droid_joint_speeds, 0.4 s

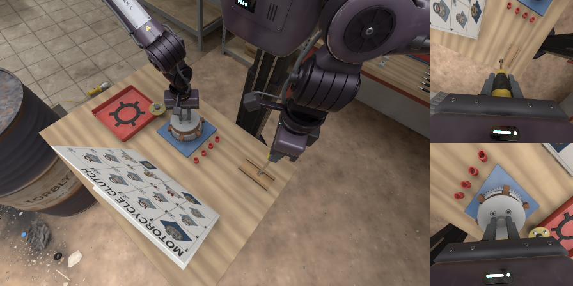R joints 82 32 -110 116 -71 -17 -52, 341 -92 942, 0 1 -100, 71 -71 0, 21. L joints 135 61 -126 133 -80 18 86, 359 247 1142, -1 1 -100, -94 -34 0, 29. Torso joints 861. Base. Camera 611 255 1539, -38 -28 -88, -65 76 4

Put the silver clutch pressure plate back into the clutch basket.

[-0.04, -0.01, -0.02, -0.03, 0.04, -0.04, -0.03, 1.00, 0.00, 0.00, 0.00, 0.00, 0.00, 0.00, 0.00, 1.00, 0.000, 0.000, 0.000, 0.000]
